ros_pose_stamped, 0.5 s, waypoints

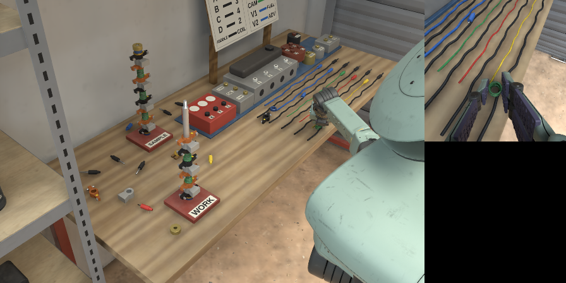R 775 -648 754, 39 -51 -76, -79 -61 0, 22. Base. Camera -7 503 1674, 62 -50 -61, -63 -78 0
pose: {position: {x: 0.7750, y: -0.6478, z: 0.7541}, orientation: {x: 0.841, y: -0.416, z: 0.309, w: 0.152}}
gripper: {position: 0.0221}
base: {forward: 0.0000, left: 0.0000, turn_left: 0.000}

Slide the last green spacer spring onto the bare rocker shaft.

pose: {position: {x: 0.7772, y: -0.6097, z: 0.8181}, orientation: {x: 0.877, y: -0.338, z: 0.318, w: 0.122}}
gripper: {position: 0.0183}
